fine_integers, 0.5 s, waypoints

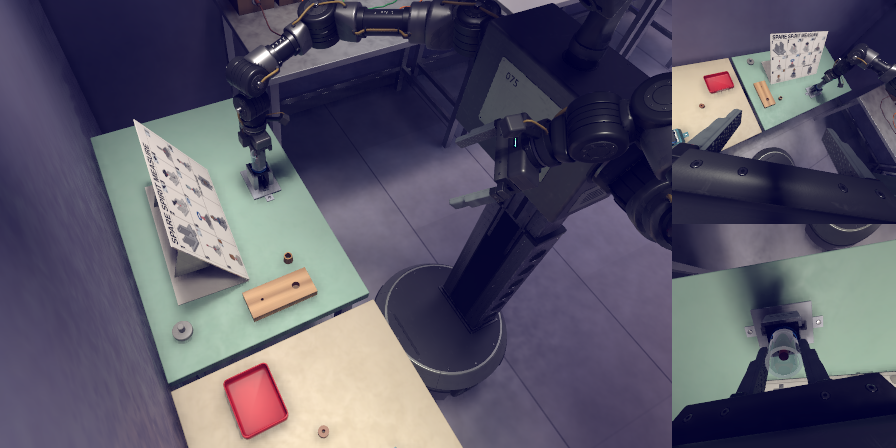R 553 -467 110, 0 0 -100, -8 100 0, 40. L 390 106 577, 46 -50 -73, -61 -78 16, 110. Base. Camera 843 455 1162, -30 -48 -82, -89 46 6
55348,-46709,11043,-1245,31376,1,4016,38975,10568,57712,25034,-7725,8890,11000,0,0,0

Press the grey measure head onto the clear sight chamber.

55355,-46741,10881,-1544,31378,3,5124,38970,10538,57712,25032,-7734,8889,11000,2,0,-3
